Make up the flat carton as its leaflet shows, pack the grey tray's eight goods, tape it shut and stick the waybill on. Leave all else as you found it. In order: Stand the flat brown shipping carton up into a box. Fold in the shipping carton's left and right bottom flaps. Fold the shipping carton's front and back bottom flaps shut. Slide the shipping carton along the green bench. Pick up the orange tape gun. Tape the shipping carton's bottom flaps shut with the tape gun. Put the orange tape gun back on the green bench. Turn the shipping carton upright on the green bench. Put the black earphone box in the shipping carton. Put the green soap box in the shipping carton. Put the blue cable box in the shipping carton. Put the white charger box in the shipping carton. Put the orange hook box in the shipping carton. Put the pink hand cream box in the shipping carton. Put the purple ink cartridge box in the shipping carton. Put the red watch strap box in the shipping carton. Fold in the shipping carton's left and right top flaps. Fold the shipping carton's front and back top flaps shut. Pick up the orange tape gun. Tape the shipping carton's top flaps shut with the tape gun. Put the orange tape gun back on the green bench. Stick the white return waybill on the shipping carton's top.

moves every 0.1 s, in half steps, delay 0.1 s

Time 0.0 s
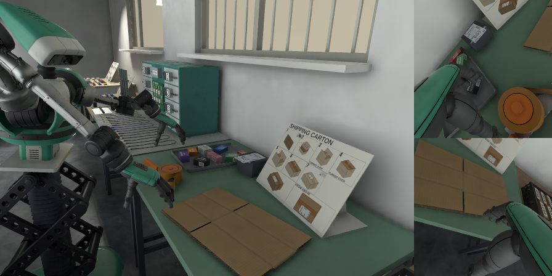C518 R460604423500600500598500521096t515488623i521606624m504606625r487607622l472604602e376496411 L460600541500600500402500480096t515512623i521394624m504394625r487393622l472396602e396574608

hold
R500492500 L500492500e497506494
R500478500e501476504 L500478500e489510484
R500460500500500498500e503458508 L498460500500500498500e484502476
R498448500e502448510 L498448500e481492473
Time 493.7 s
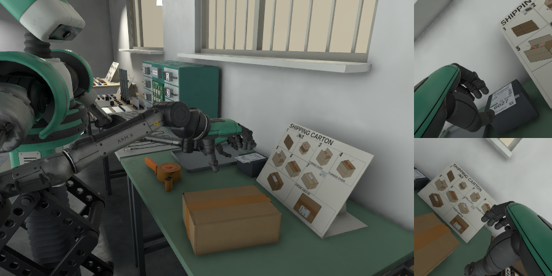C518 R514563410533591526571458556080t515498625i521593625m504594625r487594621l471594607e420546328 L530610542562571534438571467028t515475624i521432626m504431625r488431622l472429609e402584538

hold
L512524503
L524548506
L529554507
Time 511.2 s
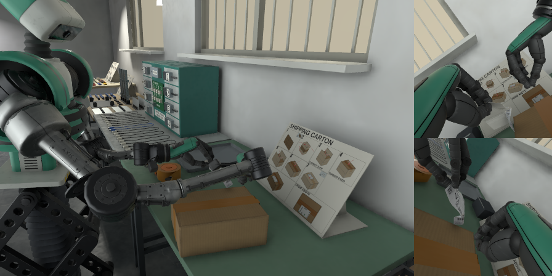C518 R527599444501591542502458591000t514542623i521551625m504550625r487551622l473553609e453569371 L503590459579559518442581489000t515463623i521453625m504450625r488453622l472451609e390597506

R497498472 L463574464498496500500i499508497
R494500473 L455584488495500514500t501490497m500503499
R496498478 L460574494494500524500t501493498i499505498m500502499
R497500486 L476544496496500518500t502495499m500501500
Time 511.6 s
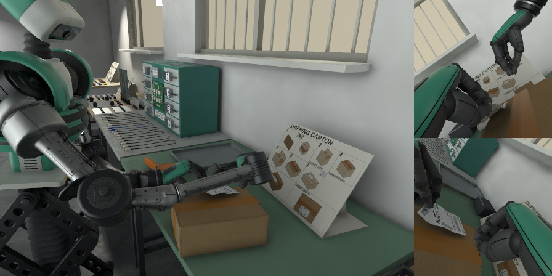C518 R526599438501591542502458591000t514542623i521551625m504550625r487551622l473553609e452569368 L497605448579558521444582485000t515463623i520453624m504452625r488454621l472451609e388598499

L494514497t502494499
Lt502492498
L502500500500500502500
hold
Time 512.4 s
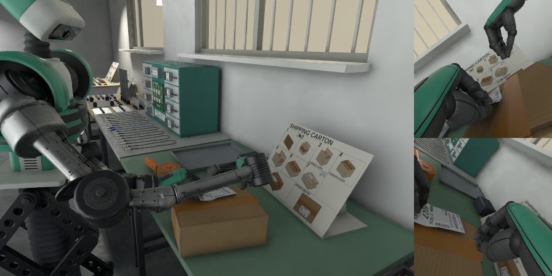C518 R526599436501591542502458591000t514542623i521551625m504550625r487551622l473553609e451568367 L494611448574564520438577484000t515464624i520453625m504452625r488454621l472451609e386598498

L522456506506500478500
L526448506504500482500
L526446506503500488500
L522444506503502494500
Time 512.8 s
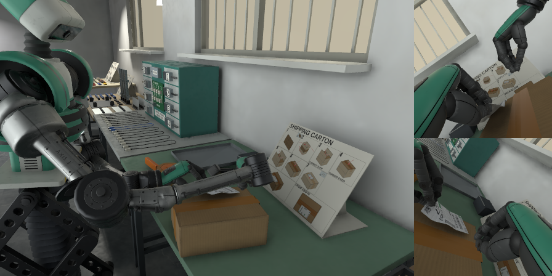C518 R526599436501591542502458591000t514542623i521551625m504550625r487551622l473553609e451568367 L499601449581555522447584486000t515463624i520453625m504452625r488454621l472451609e389598499

L515448507500506498500
L501468508500518498500
L489486511500532498500
L481496512500538500500
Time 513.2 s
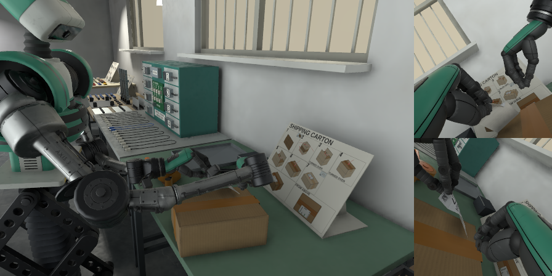C518 R526599436501591542502458591000t514542623i521551625m504550625r487551622l473553609e451568367 L501593450584553515448585492000t515463624i520453625m504452625r488454621l472451609e390597502

L479502510500536500500
L479524506498526500500
L480544504498516500500t502492497e486496541
Ri500498500 L476554504500506504500e483498527
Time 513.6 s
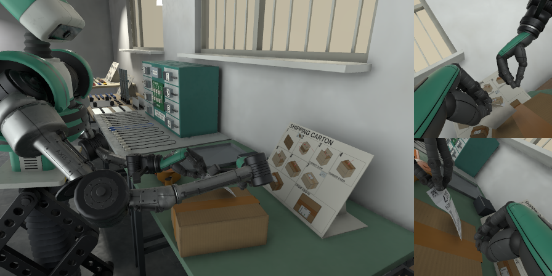C518 R526599436501591542502458591000t514542623i521551625m504550625r487551622l473553609e451568367 L497596451584553495447585503000t515463624i520453625m504452625r488454621l472451609e386597516

L474554504501502508500
L474554504502500516500
L476550502502500522500
L486528501500500516500
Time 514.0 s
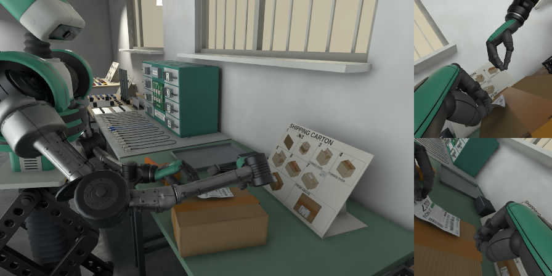C518 R526599436501591542502458591000t514541623i522551626m504550625r487551622l473553609e451568367 L491608452579561494440580505000t515463624i520453625m504452625r488454621l472451609e382597520

L494510499
Lt502492498m500499500
hold
L502496500500500498500
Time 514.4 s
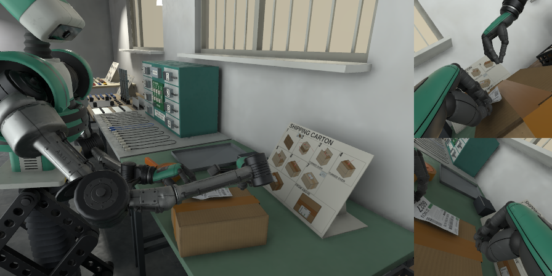C518 R526599436501591542502458591000t514541623i522551626m504550625r487551622l473553609e451568367 L489610452576564494436577505000t515464624i520452625m504452625r488454621l472451609e380597520

L510480499499500490500
L520460498500500480500
L526450498500500482500
L526448498497500488500t501493498i500505498m500502499
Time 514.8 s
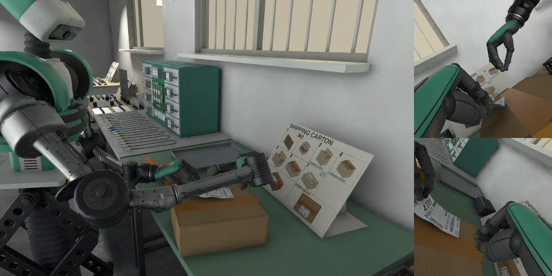C518 R526599436501591542502458591000t514541623i522551626m504550625r487551622l473553609e451568367 L492605452582557494443582505000t515463624i520453625m504451625r488454621l472451609e382597520

L524450496497496492500
L523456492496492496500
Ri499498499 L525470486490484499500
Rt501503500 L524488482484478499500
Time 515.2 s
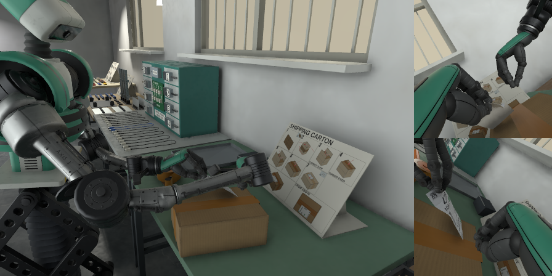C518 R526599436501591542502458591000t514541623i522551626m504550625r487551622l473553609e451568367 L498595450585553496447585500000t515462624i521452625m504452625r488454621l472451609e386597516

L510516483486480499500t502492497i499506497
L491540487492488501500i499507497m500501500
L481550492496496504500e492502495
Ri500497499 L474550494497500508500
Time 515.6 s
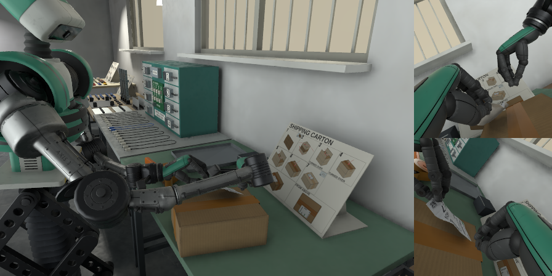C518 R526599436501591542502458591000t514542624i521551626m504550625r487551622l473553609e451568367 L499599447585553502448584486000t515462623i521452625m504452625r488454621l472451609e387598506

L474552496497500516500
L476548494494500522500
L486528495497500516500
hold
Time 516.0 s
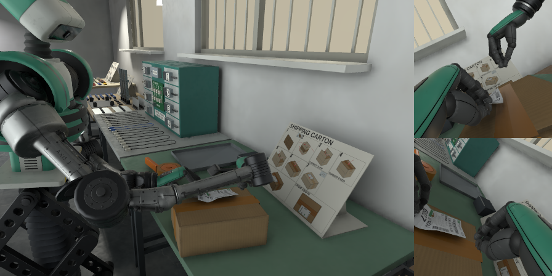C518 R526599436501591542502458591000t514542624i522551626m504550625r487551622l473553609e451568367 L494610446578562500439577484000t515463623i521452625m504451625r488454621l472451609e384599506

hold
hold
R492504519486496501500t500500499i500499500m500501500r500501500l499502500
R484508539470490499500t500493500i500508501m499509500r500508501l499507501e521480512
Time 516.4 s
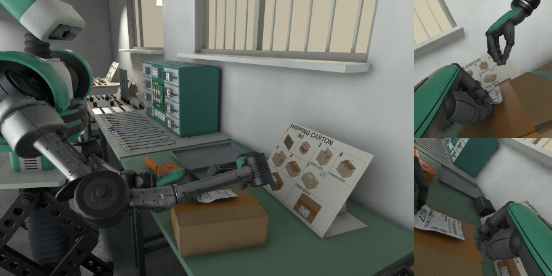C518 R526599437501591541502459591000t514542624i522551626m504550625r487551622l473553609e451568367 L494610446578563500438577484000t515463624i521452625m504451625r488454621l472451609e383599505

R481508548464490499500t500485501i500514501m500513501r500511500l499513501e526474519
R482508546464490499500t500483501i500517500m500516500r500515500l500515500
R479512548466490499500t501489501i500512498m500512500r500512500
R477518548468490499500l501506499
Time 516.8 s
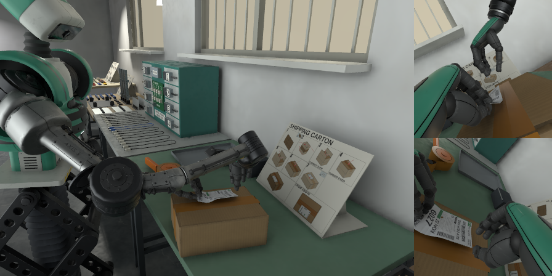C518 R522601446499599516494484598023t514527624i522566627m504565626r487565622l472568610e456564371 L494610446578563500438577484000t515463624i521452625m504451625r488454621l472451609e383599505

R478526542480494498500
R481534532492498499500
R486538517498500500500
R493532505
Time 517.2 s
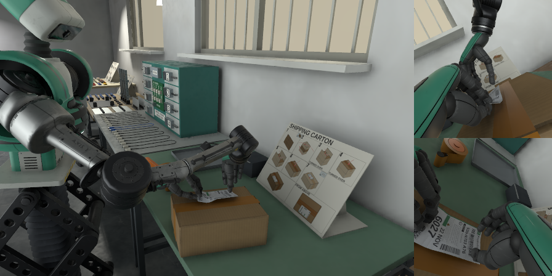C518 R517608454499600504490496599030t515524625i521569625m504570626r487570622l473572609e459564377 L494610446578563500438577484000t515463624i521452625m504451625r488454621l472451609e383599505

R498528502
R500526500
R500522500
R500524500
